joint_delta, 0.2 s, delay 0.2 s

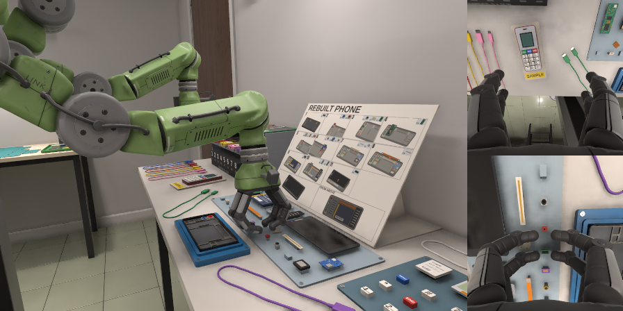R joints -14 -16 56 55 129 120 -29, 470 -146 15, 0 -17 -99, -100 -1 0, 16, tips 18 -16 131, 18 16 131, -18 16 131, -18 -17 131. L joints 15 -33 89 58 63 -152 138, 432 289 173, 0 0 -100, 0 -100 0, 126, tips 18 74 147, 18 -74 147, -18 -74 147, -18 74 147. Torso joints 731. Base. Camera 207 -693 303, 34 92 -19, 93 -36 -5

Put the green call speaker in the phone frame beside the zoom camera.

R500503496498502497504493t500505500i500496500m500496500r500504500 B500500500
